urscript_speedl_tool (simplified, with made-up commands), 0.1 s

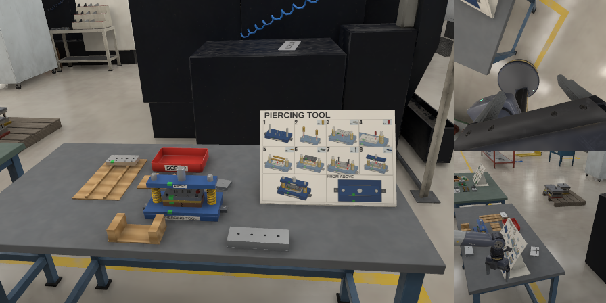R 696 417 790, 0 100 0, 79 0 61, 110. Base. Camera 650, -2 43 90, 100 4 0

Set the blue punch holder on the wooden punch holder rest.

speedl(in_tool([0.000, 0.000, 0.000, 0.00, 0.00, 0.00]), a=5)
rq_move(0)
set_base([-0.010, 0.087, -0.11])
